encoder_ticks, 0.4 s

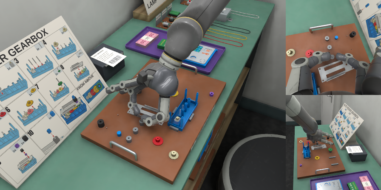R joints -20 33 32 112 16 10 28, 440 525 57, 13 58 -81, 99 -11 8, 13, tips 0 -19 158, 30 125 157, 0 17 160, -30 124 157. Torso joints 674. Camera 82 857 624, 51 -50 -70, -73 -68 -5
1815,2422,2410,3319,2230,2167,2366,13,0,-19,158,30,125,157,0,17,160,-30,124,157,674

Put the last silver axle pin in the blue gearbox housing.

1819,2438,2414,3322,2233,2147,2364,13,0,-19,158,30,125,157,0,17,160,-30,123,158,674
